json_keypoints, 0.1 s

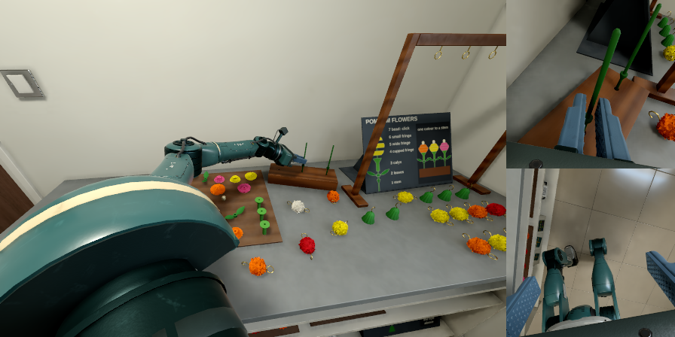R 388 -151 374, 0 0 -100, 0 -100 0, 110. L 640 512 104, 86 -30 -41, -33 -95 1, 12. Base. Head 55 32. Camera 81 73 494, 49 69 -54, 82 -58 0
{"right": {"points": [388.1, -151.3, 494.1, 388.1, -86.4, 374.1, 388.1, -216.4, 374.1]}, "left": {"points": [537.0, 547.9, 153.5, 635.1, 496.9, 104.3, 645.4, 526.7, 104.0]}, "base": [0.0, 0.0, 0.000], "head": [0.955, 0.565]}

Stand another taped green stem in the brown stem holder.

{"right": {"points": [388.2, -151.2, 494.2, 388.1, -86.2, 374.2, 388.1, -216.2, 374.3]}, "left": {"points": [537.5, 547.4, 154.4, 634.6, 493.4, 105.2, 646.9, 529.1, 104.9]}, "base": [0.1, 0.1, 0.000]}
